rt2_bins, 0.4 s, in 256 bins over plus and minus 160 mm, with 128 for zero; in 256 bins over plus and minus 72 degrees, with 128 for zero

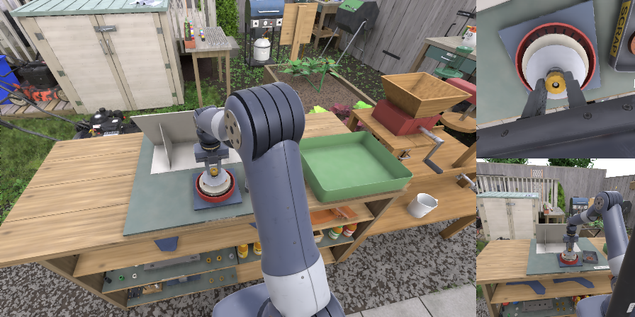R 548 111 122, 1 0 -100, 0 -100 0, 28. Base. Camera 22 136 690, 70 -15 -70, -22 -98 0

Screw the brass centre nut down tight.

0 128 128 128 128 128 43 255 128 128 128
